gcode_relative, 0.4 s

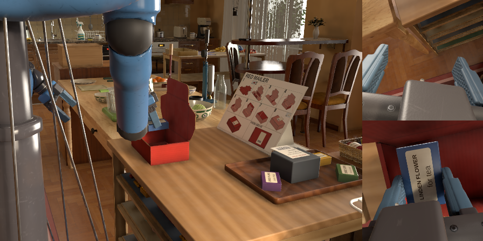R 598 -38 895, 33 -21 -92, -69 -72 -9, 53. L 458 262 939, 48 -46 -74, -87 -32 -36, 94. Base. Camera -741 -697 1310, 89 36 -27, 38 -93 1

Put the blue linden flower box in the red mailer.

T1 G91 G1 X4.3 Y-2.5 Z-20.8 A-0.8 B3.3 C0.0 S43.3
